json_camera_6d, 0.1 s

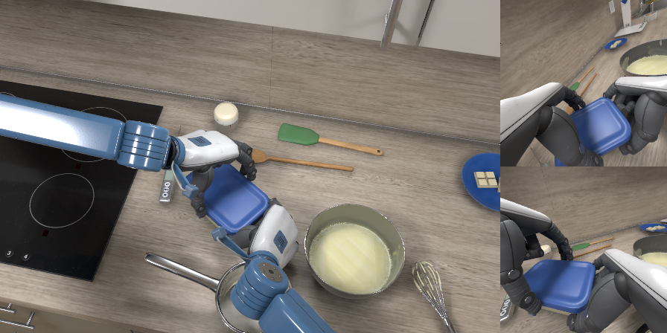R -13 125 1155, -45 0 89, 73 -57 37, 65, tips 21 10 177, 21 130 179, 9 63 89, -14 60 79, -31 60 72. L -57 54 1137, 13 63 77, -71 60 -37, 119, tips 21 3 176, 33 -137 178, 9 -138 178, -14 -61 79, -31 -59 73. Camera 1056, 0 -57 -82
{"right": {"position": [-0.013, 0.125, 1.155], "rotation": [-0.509, -0.821, -0.258, 0.735, -0.570, 0.367], "gripper": 0.065, "thumb": [0.021, 0.010, 0.177], "index": [0.021, 0.130, 0.179], "middle": [0.009, 0.063, 0.089], "ring": [-0.014, 0.060, 0.079], "little": [-0.031, 0.060, 0.072]}, "left": {"position": [-0.057, 0.054, 1.137], "rotation": [0.694, 0.499, -0.519, -0.709, 0.599, -0.372], "gripper": 0.119, "thumb": [0.021, 0.003, 0.176], "index": [0.033, -0.137, 0.178], "middle": [0.009, -0.138, 0.178], "ring": [-0.014, -0.061, 0.079], "little": [-0.031, -0.059, 0.073]}}

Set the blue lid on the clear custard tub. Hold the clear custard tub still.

{"right": {"position": [-0.013, 0.126, 1.156], "rotation": [-0.504, -0.820, -0.271, 0.735, -0.572, 0.365], "gripper": 0.050, "thumb": [0.020, 0.019, 0.177], "index": [0.022, 0.121, 0.180], "middle": [0.009, 0.063, 0.089], "ring": [-0.014, 0.060, 0.079], "little": [-0.031, 0.060, 0.072]}, "left": {"position": [-0.057, 0.055, 1.139], "rotation": [0.693, 0.499, -0.520, -0.709, 0.599, -0.371], "gripper": 0.105, "thumb": [0.022, -0.012, 0.178], "index": [0.033, -0.129, 0.179], "middle": [0.009, -0.130, 0.178], "ring": [-0.015, -0.061, 0.079], "little": [-0.031, -0.059, 0.073]}}
